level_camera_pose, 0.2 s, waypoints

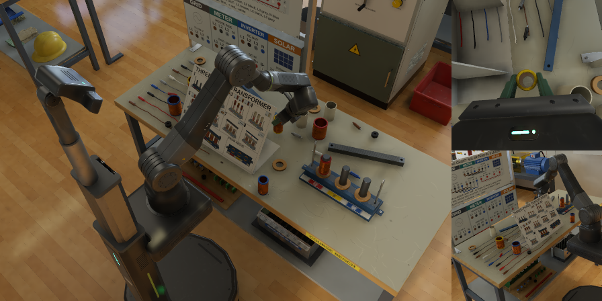R 148 1341 1259, -39 84 37, 68 0 73, 40. Base. Camera 1437, -4 77 63, 100 5 0
R537835565461584537568500573040 B500500500

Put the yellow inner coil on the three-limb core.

R545828558463585539572500569028
